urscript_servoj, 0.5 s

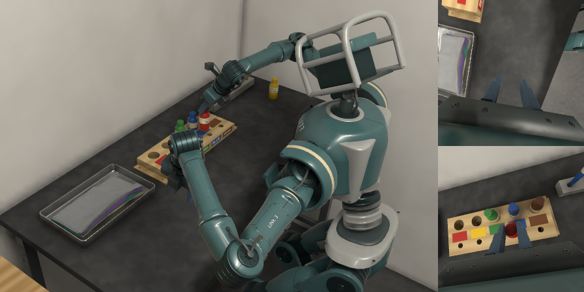R joints 106 26 -96 103 -108 83 82, 527 -65 145, 53 -3 -85, -5 -100 1, 23. L joints 114 97 -85 127 -70 99 -56, 307 361 171, 17 -20 -96, -98 1 -18, 38. Torso joints 295. Base. Camera -274 1147 1031, 42 -69 -58, -84 -54 4
servoj([1.8485, 0.4486, -1.6718, 1.8008, -1.8790, 1.4458, 1.4244]) # right
rq_move(202) # right
servoj([1.9888, 1.6861, -1.4902, 2.2222, -1.2231, 1.7283, -0.9810]) # left
rq_move(166) # left
set_torso([0.295])
set_base([0.000, 0.000, 0.0000])

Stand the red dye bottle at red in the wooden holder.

servoj([1.8406, 0.2084, -1.6700, 1.5928, -1.8680, 1.4508, 1.4553]) # right
rq_move(210) # right
set_base([0.000, 0.000, 0.0001])
